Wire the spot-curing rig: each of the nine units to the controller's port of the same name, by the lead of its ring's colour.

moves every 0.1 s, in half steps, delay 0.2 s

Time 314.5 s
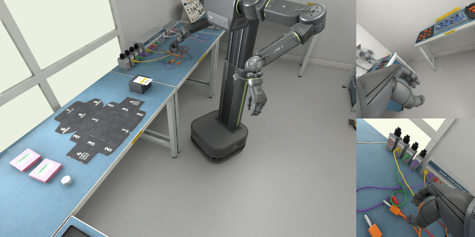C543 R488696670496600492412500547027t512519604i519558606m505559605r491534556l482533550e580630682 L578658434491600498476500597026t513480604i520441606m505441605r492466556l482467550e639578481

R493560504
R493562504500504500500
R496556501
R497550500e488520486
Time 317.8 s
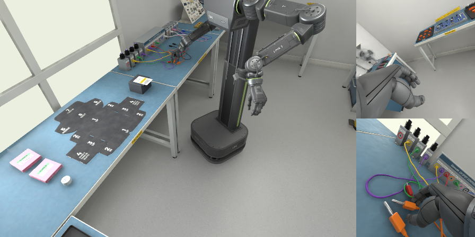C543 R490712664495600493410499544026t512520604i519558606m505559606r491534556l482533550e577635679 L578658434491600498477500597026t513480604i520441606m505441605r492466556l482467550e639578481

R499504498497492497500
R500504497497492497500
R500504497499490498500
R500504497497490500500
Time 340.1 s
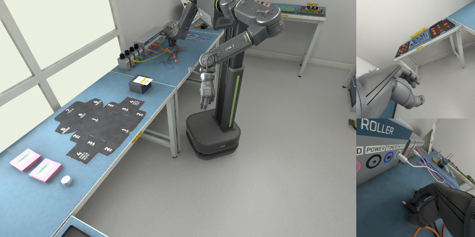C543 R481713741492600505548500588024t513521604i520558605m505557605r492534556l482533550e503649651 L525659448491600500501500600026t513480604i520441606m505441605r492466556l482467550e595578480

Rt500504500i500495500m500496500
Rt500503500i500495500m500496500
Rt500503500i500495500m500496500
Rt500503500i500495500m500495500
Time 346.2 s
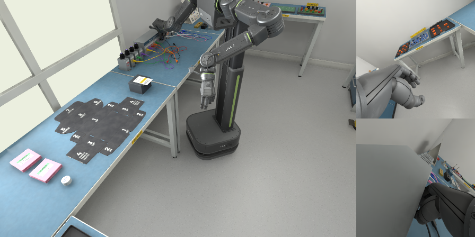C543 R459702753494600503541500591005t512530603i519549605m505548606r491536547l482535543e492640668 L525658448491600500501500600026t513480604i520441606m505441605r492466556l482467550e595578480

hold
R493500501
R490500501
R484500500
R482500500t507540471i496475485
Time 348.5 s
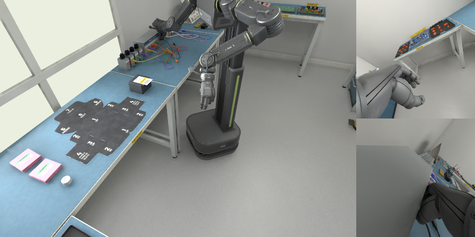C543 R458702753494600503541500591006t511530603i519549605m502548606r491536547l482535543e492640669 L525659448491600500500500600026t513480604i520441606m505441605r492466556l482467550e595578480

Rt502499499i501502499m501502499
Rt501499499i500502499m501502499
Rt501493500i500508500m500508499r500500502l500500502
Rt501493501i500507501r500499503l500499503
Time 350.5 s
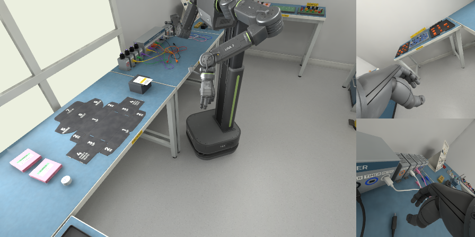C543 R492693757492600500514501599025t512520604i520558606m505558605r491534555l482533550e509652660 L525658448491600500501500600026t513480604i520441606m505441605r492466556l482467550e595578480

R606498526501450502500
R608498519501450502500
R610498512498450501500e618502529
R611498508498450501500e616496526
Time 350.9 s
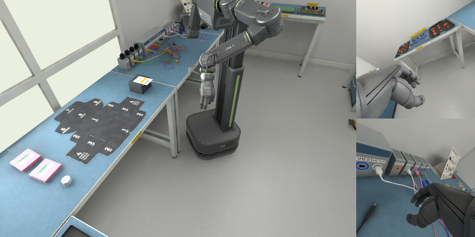C543 R507693761492600499487500599025t512520604i520558606m505558605r491534555l482533550e526656666 L525658448491600500501500600026t513480604i520441606m505441605r492466556l482467550e595578480

R613500501498450501500
R613504494498450501500
R615508487500452500500
R614514483500452500500
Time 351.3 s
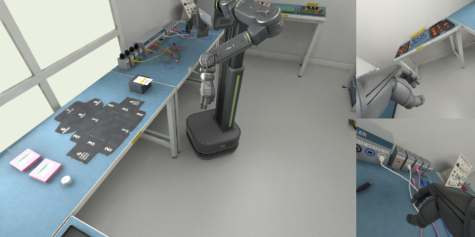C543 R525693762493600496461501592025t512520604i520558606m505558605r491534555l482533550e544656670 L525658448491600500501500600026t513480604i520441606m505441605r492466556l482467550e595579480

R605516482501458502500
R587516482500466503500
R562512487500476503500
hold
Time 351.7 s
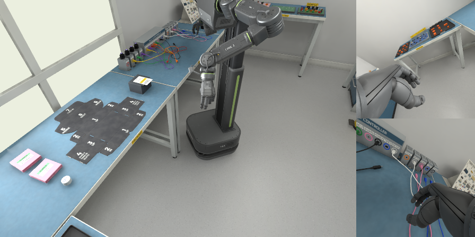C543 R542695760494600494439501580025t512520604i520558606m505558605r491534555l482533550e561653672 L525658448491600500501500600026t513480604i520441606m505441605r492466556l482467550e595579480

hold
hold
hold
hold
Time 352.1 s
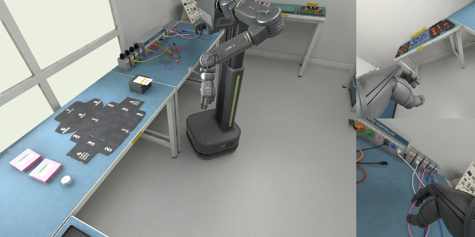C543 R548696758493600494433500574025t512520604i520558606m505558605r491534555l482533550e566651672 L525658448491600500501500600026t513480604i520441606m505441605r492466556l482467550e595579480

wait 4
B500503504
B500512517
R499500498 B499525535
B498537552
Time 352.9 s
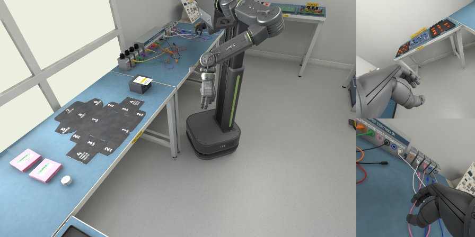C543 R546697758493600493433500574025t512520604i520558606m505558605r491534555l482533550e566651672 L526658448491600500500500600026t513480604i520441606m505441605r492466556l482467550e596579480

R504492489 B498545563
B497548568
B497546565
B498540556
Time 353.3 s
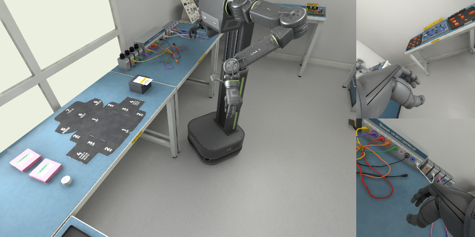C543 R529696737494600493422500563025t512520604i520558606m505558605r491534555l482533550e563651658 L557659428491600499485500599026t513480604i520441606m505441605r492466556l482467550e617579472

R499506508499500498500 B499530542
B499517525
B501506513
B506504517
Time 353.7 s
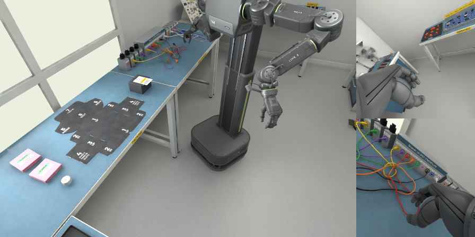C543 R517696715495600492414500551025t512520604i520558606m505558605r491534555l482533550e560651641 L590659413491600498470500595026t513480604i520441606m505441605r492466556l482467550e645578466

B513508534
B519514552
B523517563
B525519567
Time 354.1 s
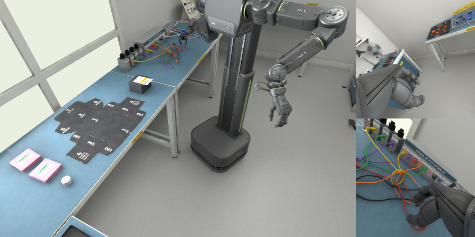C543 R505697708497600491410501544025t512520604i520558606m505558605r491534555l482533550e557651635 L600657412492600496463501593026t513480604i520441606m505441605r492466556l482467550e652579466

B524518564
B520515554
B514511539
B507505521
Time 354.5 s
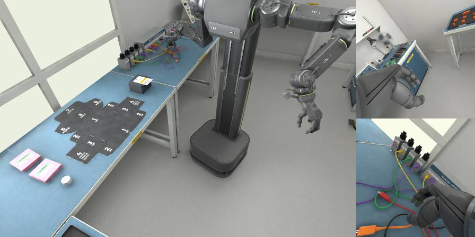C543 R480696677498600492404501527025t512520604i520558606m505558605r491534555l482533550e544651617 L627659403492600496447500585026t513480604i520441606m505441605r492466556l482467550e668579468

hold
hold
hold
hold
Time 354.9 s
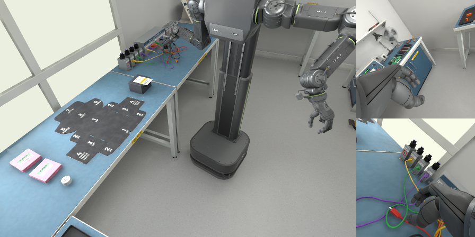C543 R474696669499600491402501522025t512520604i520558606m505558605r491534555l482533550e539651610 L636659404493600495442500582026t513480604i520441606m505441605r492466556l482467550e675578471

hold
R499498498
hold
hold
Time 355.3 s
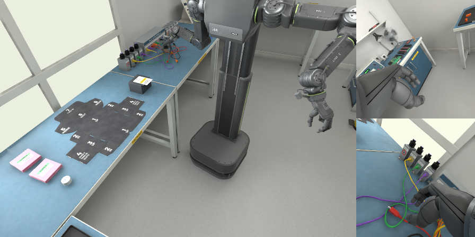C543 R474696669499600491402501522025t512520604i520558606m505558605r491534555l482533550e539651610 L636658404493600495442500582026t513480604i520441606m505441605r492466556l482467550e674579471

hold
hold
hold
hold
hold
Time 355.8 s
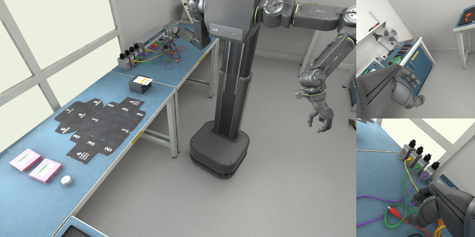C543 R474696669499600491402501522025t512520604i520558606m505558605r491534555l482533550e539651610 L636658404493600495442500582026t513480604i520441606m505441605r492466556l482467550e674579471

R499504498i500498500
R498520491493500501500t500501500m500499500
R499540483485500504500t501508499i499495499m500496499r500500499l500500499
R499558477481500505500t500501500i500499500m500499500r500500501l501500500
R499566477481502505500t501507499i500496499m500496499r500500499
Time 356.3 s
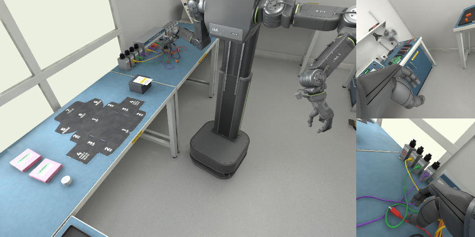C543 R474698669498599490402501522023t512521604i520556606m505557605r491534555l482533550e539651610 L636658404493600495442500582026t513480604i520441606m505441605r492466556l482467550e674579471

R499562483485502504500t500498501i500502500m500501501r500500501l500500501
R498556488488502502500i500502500
R499548493493500501500
R499540496
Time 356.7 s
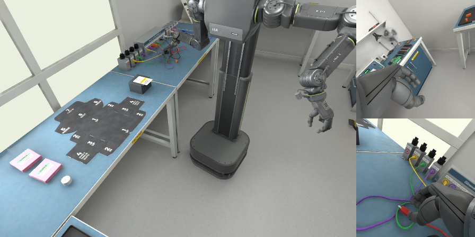C543 R474707665495598480403500522018t513525604i520554605m505555605r492534555l482533550e537651610 L636658404493600495442500582026t513480604i520441606m505441605r492466556l482467550e674579471

R499528498
R500516500
hold
Rt500504500i500498500m500497500
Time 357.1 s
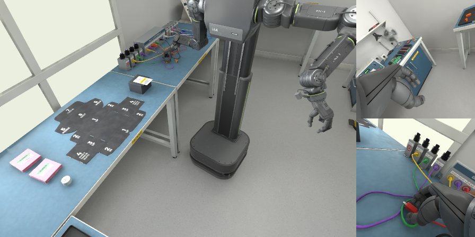C543 R474713664495597478403500522021t513523605i520556605m505556605r491534556l482533550e535651610 L636658404493600495442500582026t513480604i520441606m505441605r492466556l482467550e674579471

Rt500506500i500495500m500495500
Rt500506500
Rt500505500i500495500m500495500
Rt500505500i500495500m500494500
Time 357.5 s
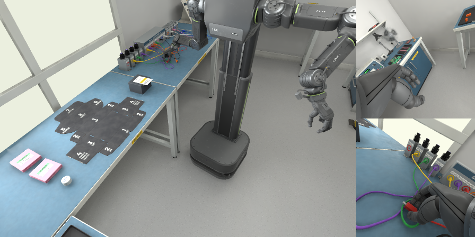C543 R473713664495597478403500522015t513527605i520553605m505555605r491534556l482533550e535651610 L636658404493600495442500582026t513480604i520441606m505441605r492466556l482467550e674579471

Rt500502500i500499500
Rt500500499m500493499
Rm500493499
Rm500495499
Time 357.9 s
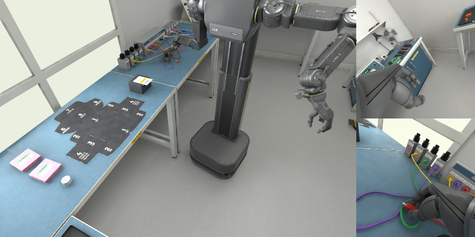C543 R473713664495597478403500522011t512529605i520551606m506553606r491534556l482533550e535651610 L636658404493600495442500582026t513480604i520441606m505441605r492466556l482467550e674579471

Rt501510498i499495499m499496498r500500499l501500499
Rt502518494i499491497m499492496r500500497l501500498
Rt502523491i498489496m499489495
Rt502521491r500500497l501500498
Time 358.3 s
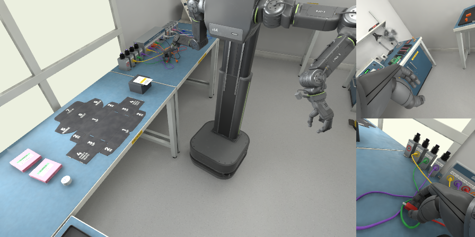C543 R473713664495597478403500522009t513530604i520550606m506552606r492534555l482533550e535651610 L636658404493600495442500582026t513480604i520441606m505441605r492466556l482467550e674579471

Ri498489496l501500498
Rt503520492r500500498
Rr500500498l500500498
hold
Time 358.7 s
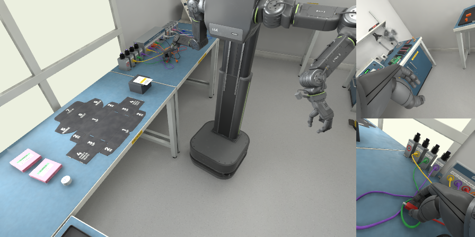C543 R474713664495597478403500522007t512531604i520550606m506552605r492534552l483533547e535651610 L636658404493600495442500582026t513480604i520441606m505441605r492466556l482467550e674579471

Rr500500498l500500498
hold
R502502499r500501498l500501498
R502482499
R499458498
R488432495504504499500t503517493i498490496m499491496r500501499l500501499e516506482
